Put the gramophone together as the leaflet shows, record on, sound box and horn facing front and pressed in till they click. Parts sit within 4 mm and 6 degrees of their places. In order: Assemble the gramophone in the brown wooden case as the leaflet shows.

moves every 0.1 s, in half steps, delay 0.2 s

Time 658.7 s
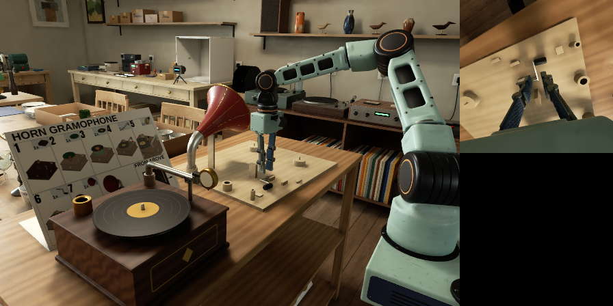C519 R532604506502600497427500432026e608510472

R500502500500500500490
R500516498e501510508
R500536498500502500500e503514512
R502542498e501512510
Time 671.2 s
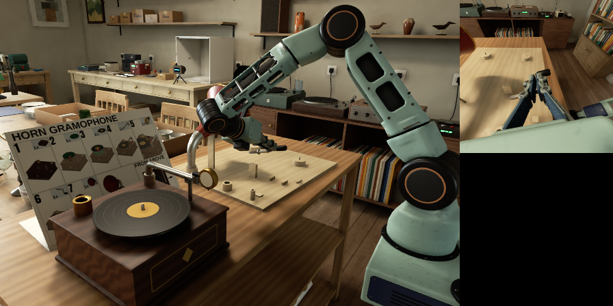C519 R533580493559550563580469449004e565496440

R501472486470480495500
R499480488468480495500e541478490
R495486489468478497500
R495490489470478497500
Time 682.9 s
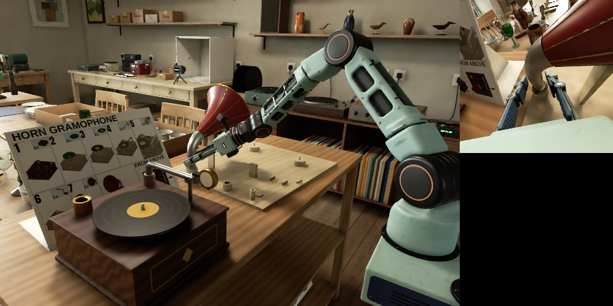C519 R468605522418553523527501596038e574509463

hold
hold
R500496500
R500478500
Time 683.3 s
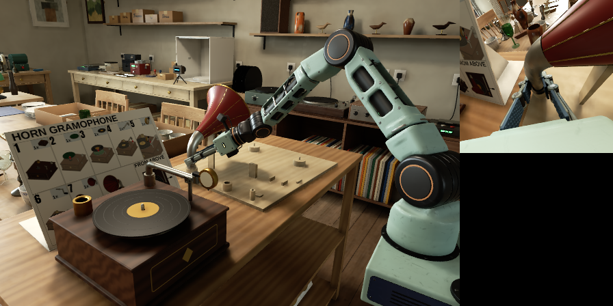C519 R469606522418553523527501596026e575509463

R500456500
R500432500
R502418498
R511412491
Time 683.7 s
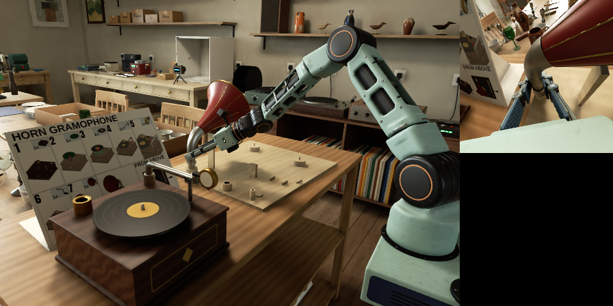C519 R469597522418552522527502596025e576505460

R522412484
R533422475
R539432470
R537446474
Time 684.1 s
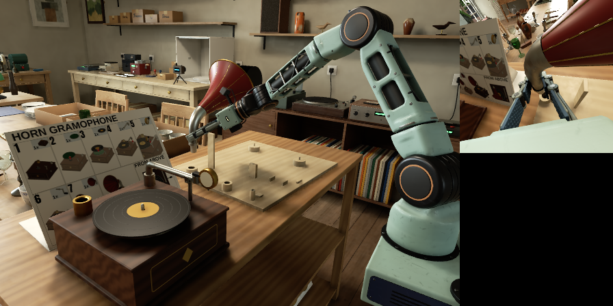C519 R473579519418552523527501596025e581494449

R529458477
R522472484
R515480490
R506488497
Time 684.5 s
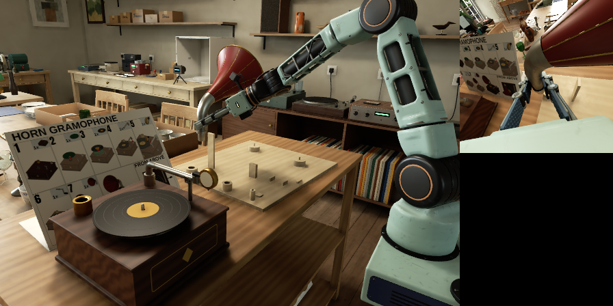C519 R480569514418552523527501596025e586488440

R502496498
hold
hold
hold
B499503500
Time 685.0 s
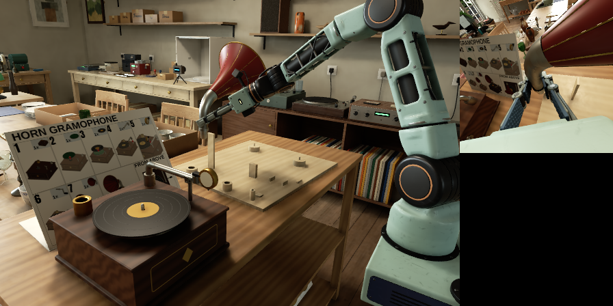C519 R480568513418552522527501596025e587487439

B500507500
R500498498502500498500 B500511500
B501514500
B501517500
B500520500
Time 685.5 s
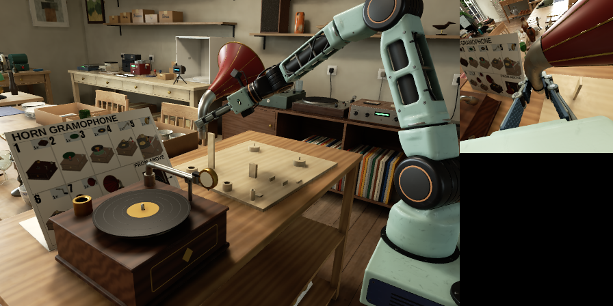C519 R479568510418553522527501596025e585487435

B500523500
B501526500
B501529500
B501531500
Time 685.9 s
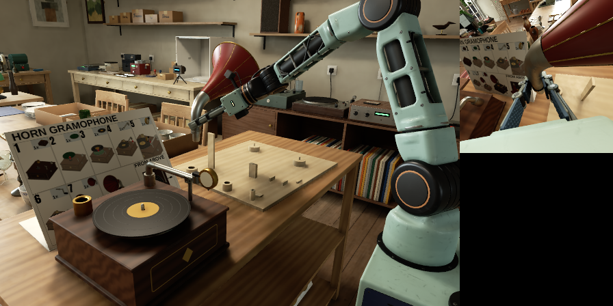C519 R473568503418553522527501596025e579487427

B501533500
B501535500
B501536500
B501536500
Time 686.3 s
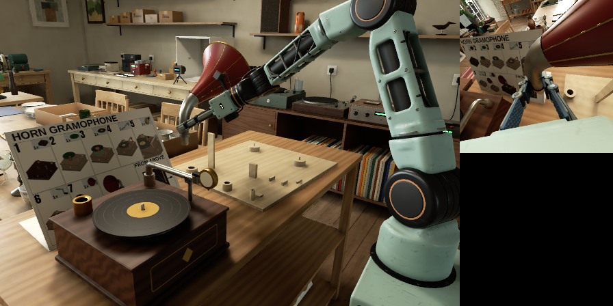C519 R464568492418553522527501596025e570487415

B501538499
B501538499
B501538500
B501538500
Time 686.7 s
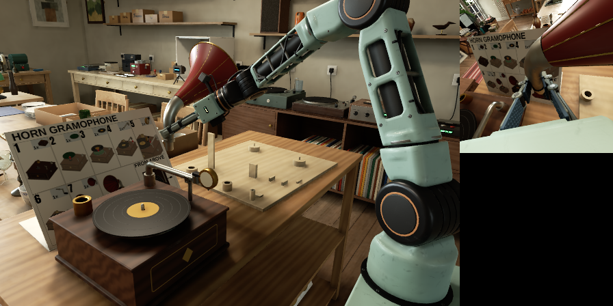C519 R455568479418553523527501596025e560487402

B501537500
B501536500
B501535500
B501534500
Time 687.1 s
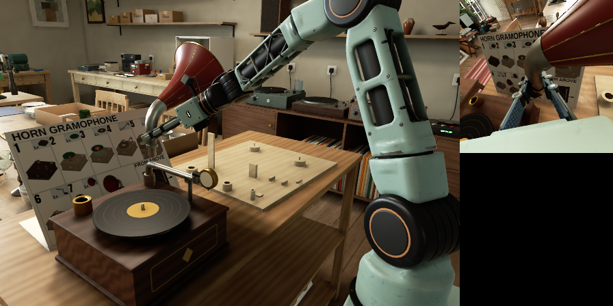C519 R445568465418553523527501596025e550487389

B501532500
B501530500
B501527500
B501525500
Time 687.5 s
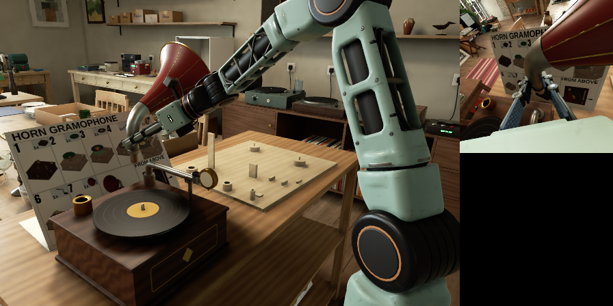C519 R436568454418553523527501596025e541487377

B501522500
B501519500
B500515500
B500512500
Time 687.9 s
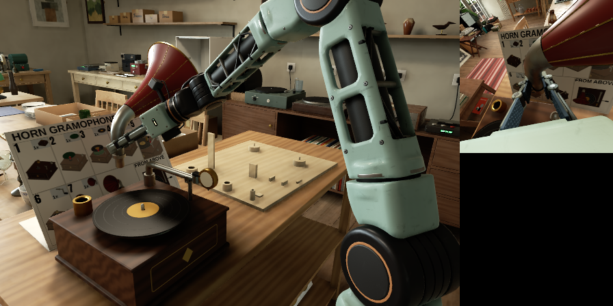C519 R429568445418553523527501596025e535487369

B500509500
B500506500
hold
hold
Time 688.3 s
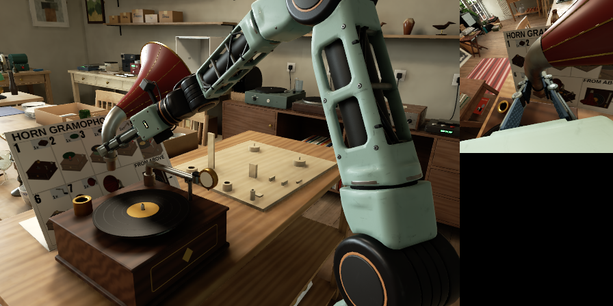C519 R427568441418553523527501596025e533487366

R498498502500502500500
R485494512502512500500
R471488525502524502500
R463486530500532504500
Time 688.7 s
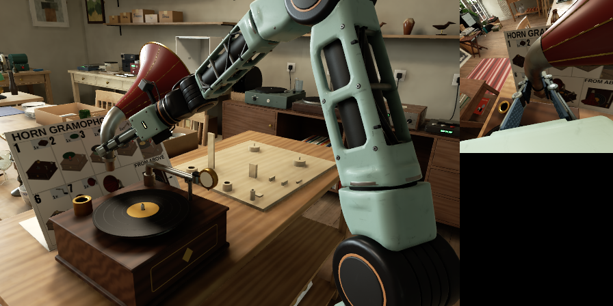C519 R426568442418553524529501596025e532487366

R462484532500536504500
R465486528502536502500
R465490522500534500500
R473496511498532500500
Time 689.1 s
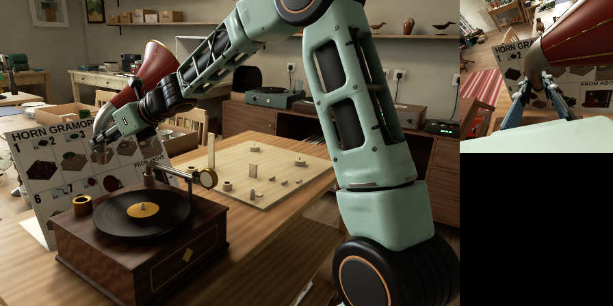C519 R418565448425550543551503586025e527488365

R479494504498530500500
R482490500500530498500
R483498490498532496500
R486502480496534496500
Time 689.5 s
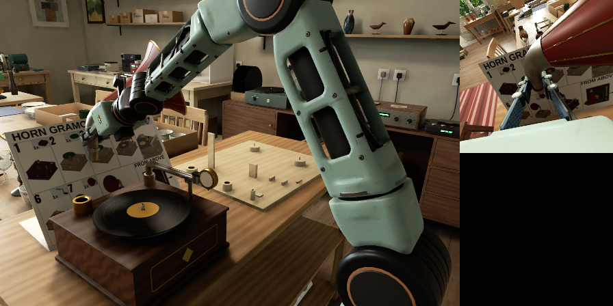C519 R412565450437551558570505571025e512490354

R489504467497536494500
R494508459497538492500
R499514450497536490500
R504516442497536490500
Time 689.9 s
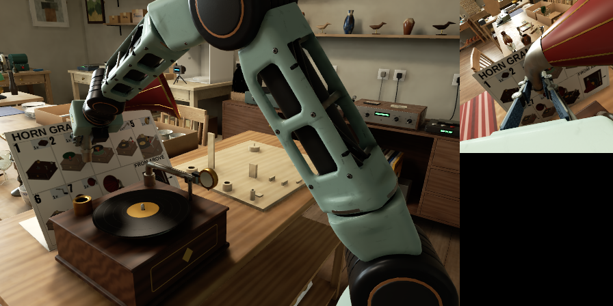C519 R409566445456555571586505550025e501494341

R510512439497536492500e466522456
R515510435499536492500
R521508434503538494500
R523506436505538494500
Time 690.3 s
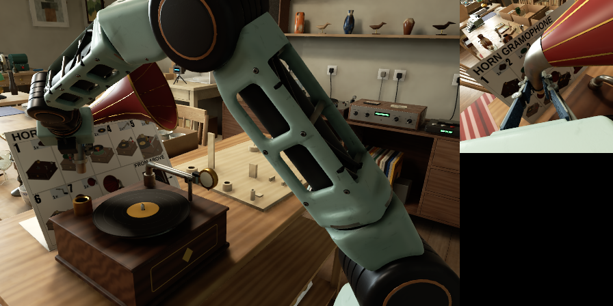C519 R411568432480559578597500524025e494498331

R525502438504536496500
R526500444506532499500
R523498450506526501500
R518498460504522498500
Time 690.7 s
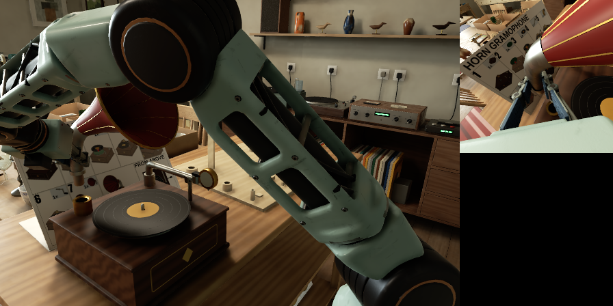C519 R416569418503556583600499497025e488503322

R515498471502518498500
R512500481502512498500
R507498491500506498500
hold
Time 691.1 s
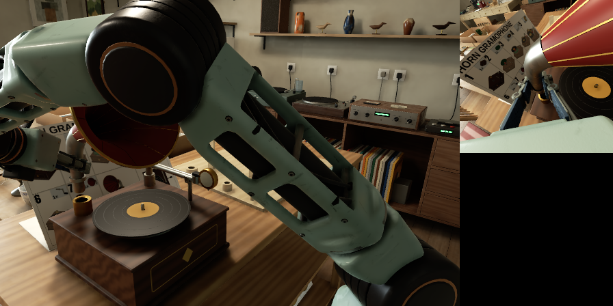C519 R419569409515553583598500482025e486506319

hold
hold
R500500500
R500504500
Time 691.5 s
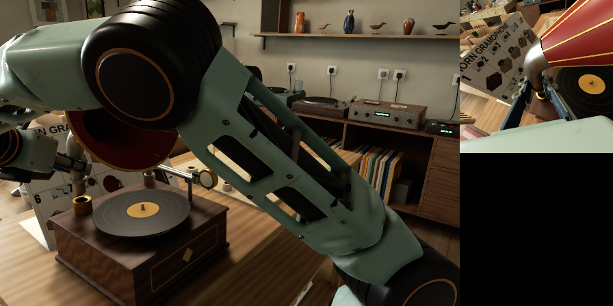C519 R420569409517553583598500480025e486506319

R502508500498500498500
R502510500
R500510500
R500508500
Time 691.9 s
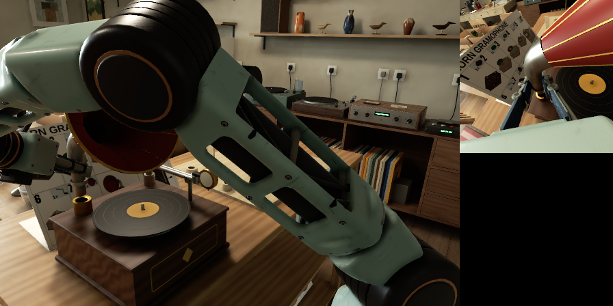C519 R420571409517553583598499480025e485507319

R500508500498500498500
R502508500
R500508500
R500508498
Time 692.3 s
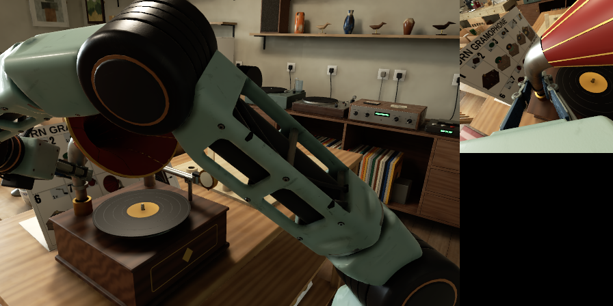C519 R420573409518554583598498480025e485507319

R500510498
R500510500
R500510500
R500508500
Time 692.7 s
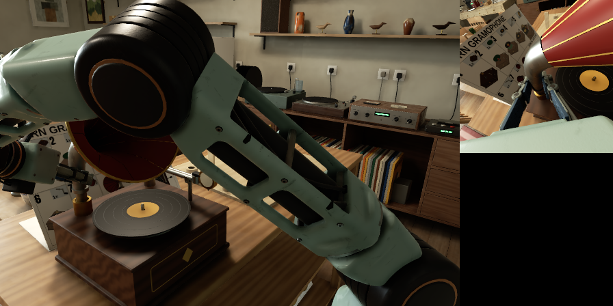C519 R420575409518554582598498480025e484508319

R500510500
R500508500
R500510502
R500508502
